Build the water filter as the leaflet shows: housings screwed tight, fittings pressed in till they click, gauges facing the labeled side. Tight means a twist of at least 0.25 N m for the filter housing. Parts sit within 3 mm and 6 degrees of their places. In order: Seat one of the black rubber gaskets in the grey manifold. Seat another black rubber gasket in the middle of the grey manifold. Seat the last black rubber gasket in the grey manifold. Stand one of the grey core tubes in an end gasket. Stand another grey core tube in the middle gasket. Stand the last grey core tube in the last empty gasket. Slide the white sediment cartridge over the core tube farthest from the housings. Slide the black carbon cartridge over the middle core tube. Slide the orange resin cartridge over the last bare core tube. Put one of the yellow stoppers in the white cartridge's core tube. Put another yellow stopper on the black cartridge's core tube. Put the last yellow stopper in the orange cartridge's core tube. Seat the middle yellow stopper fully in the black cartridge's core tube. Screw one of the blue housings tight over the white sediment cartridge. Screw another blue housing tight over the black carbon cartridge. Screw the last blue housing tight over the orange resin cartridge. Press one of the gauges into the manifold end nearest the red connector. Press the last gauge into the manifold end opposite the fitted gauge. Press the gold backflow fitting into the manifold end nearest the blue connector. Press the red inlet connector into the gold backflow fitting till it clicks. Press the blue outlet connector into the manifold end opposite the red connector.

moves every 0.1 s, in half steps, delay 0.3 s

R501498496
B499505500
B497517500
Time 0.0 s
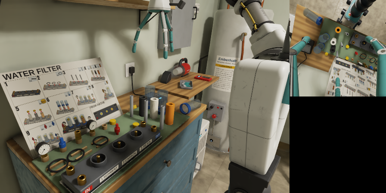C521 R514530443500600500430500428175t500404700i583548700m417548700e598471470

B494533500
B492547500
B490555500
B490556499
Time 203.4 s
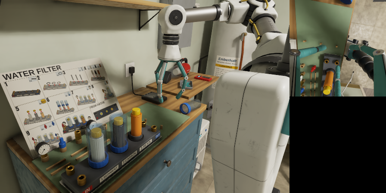C521 R526572429499600500556500417078t500455699i539523699m461523700e610491453

R587532598500464498500e599598484
R589532598500464498500e592596479
R589530600502464498500e583584473
R589530600502464498500e575574470
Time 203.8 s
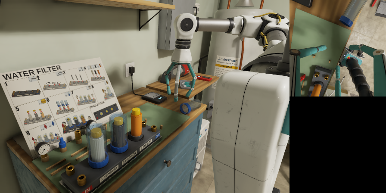C521 R541577446499600500571500430078t500455699i539523699m461523700e627506453

R587530600502464500500e568566466
R587532600502464500500
R588530596502464498500
R584530593502466498500
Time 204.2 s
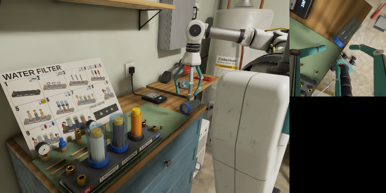C521 R555583462499600499584500445078t500455699i539523699m461523700e641520450

R571524579502470498500
R555520561502476498500
R536512537
hold
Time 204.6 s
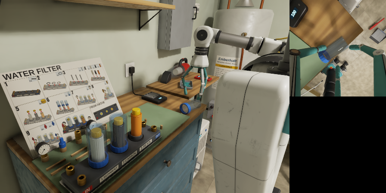C521 R569588478499600499593500463078t500455699i539523699m461523700e649528445

hold
hold
R498496498500500500500
hold
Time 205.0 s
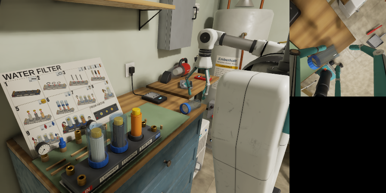C521 R575591485500600500595500470078t500455699i539523699m461523700e652531443

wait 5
R499496496
hold
hold
R501514496
R503530496
R503548496
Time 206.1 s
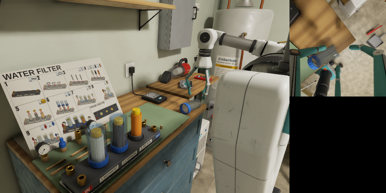C521 R575590485500600500595500470078t500455699i539523699m461523700e652531443

R502554498
R500550498
R500542498
R501526496
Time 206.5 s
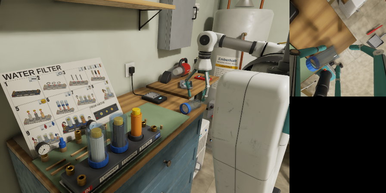C521 R575594485500600500595500470078t500455699i539523699m461523700e652532442

hold
hold
hold
hold
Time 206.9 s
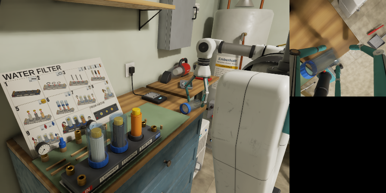C521 R575602485500600500595500470078t500455699i539523699m461523700e653533442

Rt500505500i496498500m504497500
hold
Rt500505500i496498500m504497500
Rt500505500i496498500m504498500
Ri496498500m504498500
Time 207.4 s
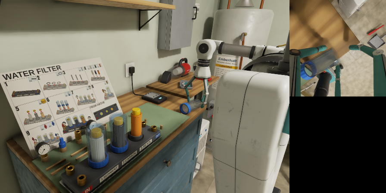C521 R575603485500600500595500470073t500457699i538522699m463521700e653533442

Rt500504499i496497499m505497499
Rt500504499i495497499m506497499
Rt500505499i495497499m506496499
hold
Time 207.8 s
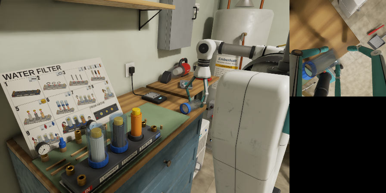C521 R575602485500600500595500470063t500462699i533519699m467519700e653533442

hold
Rt500503500m503496499
Ri501501500m502496499
Rt500502500i502501501
Rm501497500
